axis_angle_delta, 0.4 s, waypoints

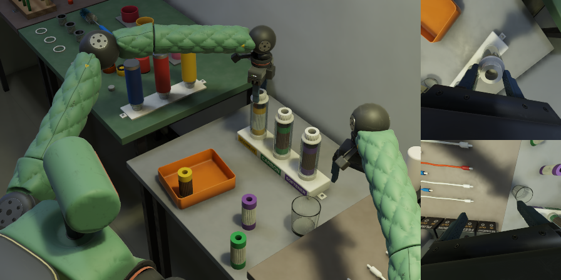R 591 -454 233, 0 0 -100, 0 100 0, 110. L 919 33 127, 0 0 -100, 99 17 0, 54. Camera -467 -785 1292, 61 45 -65, 58 -81 -2

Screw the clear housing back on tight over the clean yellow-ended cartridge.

right position: 0.0 0.1 0.0; rotation: 0.50 0.71 0.50 0.1
left position: 0.1 0.0 0.0; rotation: 0.03 0.05 1.00 1.5; gripper: 3.0
